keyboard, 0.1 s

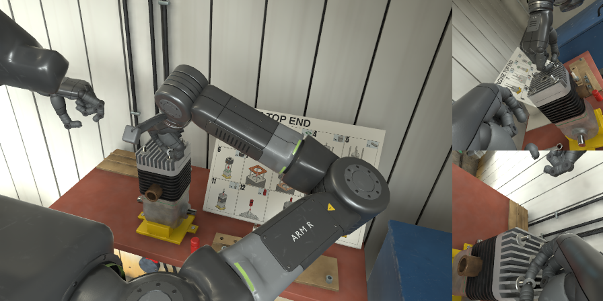R -98 398 623, 23 95 21, -68 0 73, 0, tips 17 36 106, 19 56 107, 6 44 65, -10 42 58, -21 41 52. L -297 371 696, 38 93 0, -93 38 -2, 17, tips 17 -24 106, 17 -69 108, 6 -43 74, -10 -41 66, -22 -39 60. Base. Camera 633, 3 52 85, 100 -5 0

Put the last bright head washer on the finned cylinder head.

R> thumb 0 -1 0 index 0 2 1 middle 0 0 1
